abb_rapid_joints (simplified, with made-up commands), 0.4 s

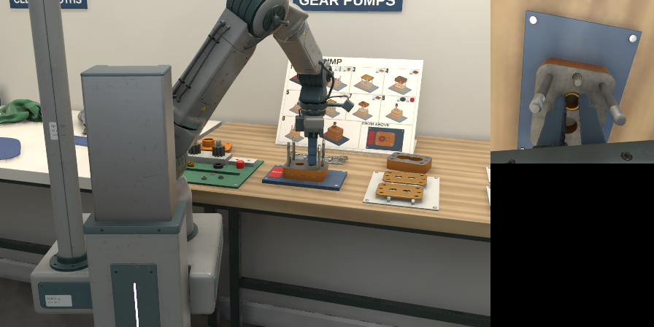R joints -80 -31 -120 113 -33 55 69, 330 -356 51, 0 0 -100, -100 5 0, 13. Torso joints 446. Camera -1068 -212 492, 95 2 -31, 2 -100 -1
MoveAbsJ [-80.2,-30.9,-119.8,112.6,-32.8,55.4,69.0], v10, fine, tool0;
g_MoveTo 12.7;
Set_torso [445.6];

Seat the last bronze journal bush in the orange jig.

MoveAbsJ [-77.6,-28.3,-116.6,110.1,-29.4,59.7,66.3], v100, fine, tool0;
